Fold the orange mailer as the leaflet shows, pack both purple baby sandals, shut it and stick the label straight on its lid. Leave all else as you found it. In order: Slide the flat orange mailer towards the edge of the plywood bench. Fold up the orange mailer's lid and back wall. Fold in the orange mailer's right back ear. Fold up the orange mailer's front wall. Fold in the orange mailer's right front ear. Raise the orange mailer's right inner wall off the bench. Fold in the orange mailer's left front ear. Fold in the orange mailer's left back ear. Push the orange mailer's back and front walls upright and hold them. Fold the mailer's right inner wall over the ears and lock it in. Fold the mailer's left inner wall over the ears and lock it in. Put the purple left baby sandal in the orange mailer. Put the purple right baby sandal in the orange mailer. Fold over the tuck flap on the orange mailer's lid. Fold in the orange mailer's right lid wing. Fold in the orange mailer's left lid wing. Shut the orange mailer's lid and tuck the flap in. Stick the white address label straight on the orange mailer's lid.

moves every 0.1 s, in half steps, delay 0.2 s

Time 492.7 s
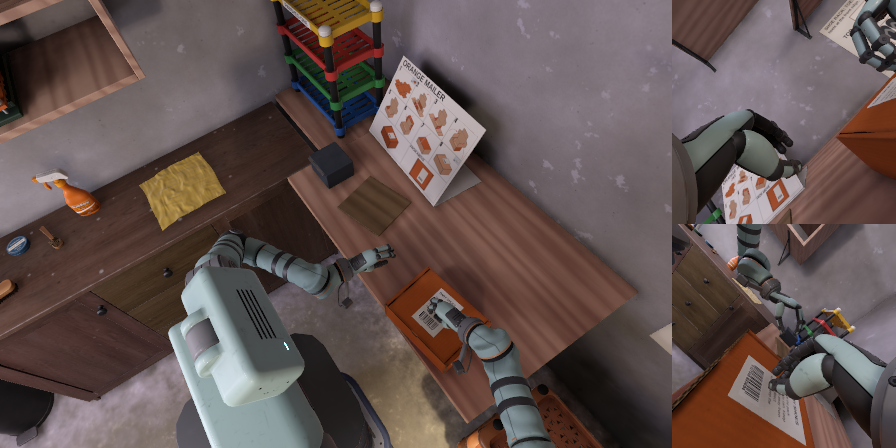C557 R533752337476591535450458576003t513531604i518547605m504547605e553697237 L507747375568565534441576474020t512477605i518444606m503445605e397740390

L495496497
hold
L498498498
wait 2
R512462486t500495500i500505500m500505500 L479468506t500503500i500497500m500497500
R528432471t500490500i500510500m500511500 L462444513t500509500i500492500m500491500
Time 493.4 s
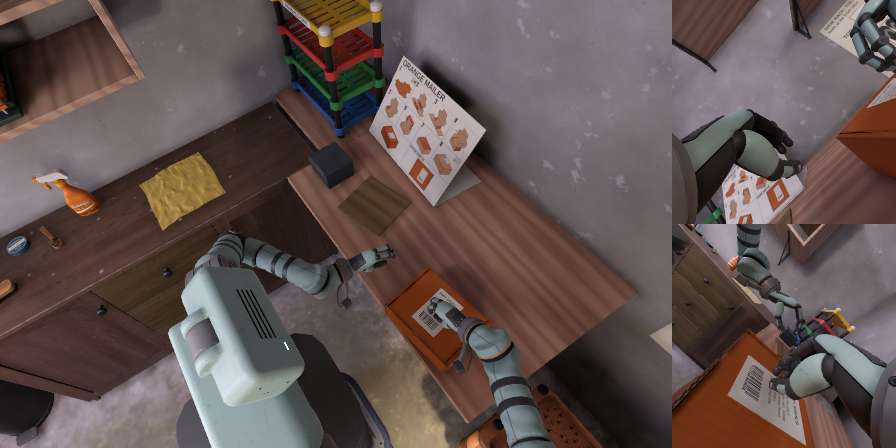C557 R533752337476591535450458576003t513531604i518547605m504547605e553697237 L506746375568565534441576474020t512477605i518444606m503445605e397740389

R545442452t500485500i500515500m500515500 L471458507t500514500i500486500m500486500
R561466439t500482500i500518500m500516500 L488484500t500517500i500483500m500483500
R570480433t500481500i500519500m500518500 Lt500513500m500487500
R571482431t500485500i500515500m500515500
R569482431t500490500
